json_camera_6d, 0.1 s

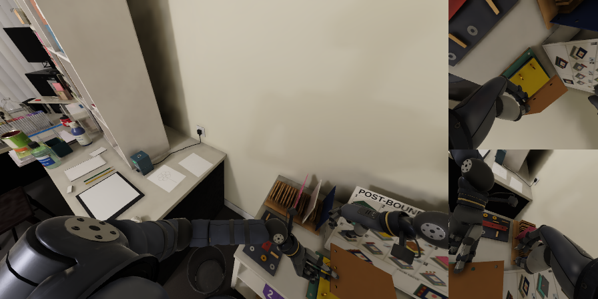R 387 267 503, -2 77 64, -53 -55 65, 16, tips 15 31 125, 24 63 125, 6 63 125, -10 40 66, -22 39 59. L 339 395 470, 82 36 -45, -8 -71 -70, 0, tips 16 -39 124, 24 -54 126, 6 -52 125, -10 -43 56, -22 -42 51. Base. Camera 739, 0 -77 -64
{"right": {"position": [0.387, 0.267, 0.503], "rotation": [-0.847, 0.329, -0.417, -0.531, -0.547, 0.648], "gripper": 0.016, "thumb": [0.015, 0.031, 0.125], "index": [0.024, 0.063, 0.125], "middle": [0.006, 0.063, 0.125], "ring": [-0.010, 0.040, 0.066], "little": [-0.022, 0.039, 0.059]}, "left": {"position": [0.339, 0.395, 0.470], "rotation": [0.572, -0.608, 0.551, -0.080, -0.710, -0.700], "gripper": 0.000, "thumb": [0.016, -0.039, 0.124], "index": [0.024, -0.054, 0.126], "middle": [0.006, -0.052, 0.125], "ring": [-0.010, -0.043, 0.056], "little": [-0.022, -0.042, 0.051]}, "base": [0.000, 0.000, 0.000]}

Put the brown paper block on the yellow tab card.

{"right": {"position": [0.386, 0.275, 0.510], "rotation": [-0.825, 0.360, -0.436, -0.566, -0.530, 0.632], "gripper": 0.016, "thumb": [0.015, 0.031, 0.125], "index": [0.024, 0.063, 0.125], "middle": [0.006, 0.063, 0.126], "ring": [-0.010, 0.040, 0.066], "little": [-0.021, 0.039, 0.060]}, "left": {"position": [0.344, 0.415, 0.481], "rotation": [0.613, -0.529, 0.587, -0.107, -0.791, -0.602], "gripper": 0.000, "thumb": [0.017, -0.062, 0.114], "index": [0.021, -0.042, 0.120], "middle": [0.005, -0.043, 0.121], "ring": [-0.011, -0.043, 0.056], "little": [-0.022, -0.042, 0.051]}, "base": [0.000, 0.000, 0.000]}
